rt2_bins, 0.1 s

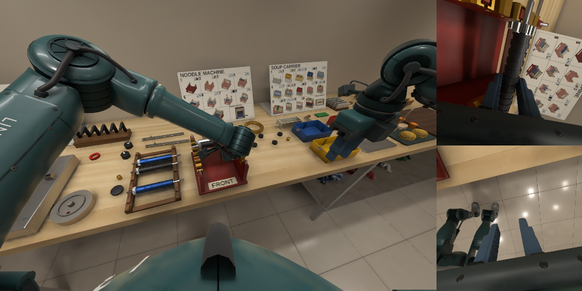R 377 -309 224, -1 1 -100, 26 -96 -1, 32. L 527 -6 135, 74 21 -64, 62 17 77, 24. Base. Head 0 42. Camera 113 0 491, 74 0 -67, 0 -100 0

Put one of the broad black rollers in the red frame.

0 128 128 128 128 128 128 182 128 128 127 128 128 128 254 128 128 128 128 128
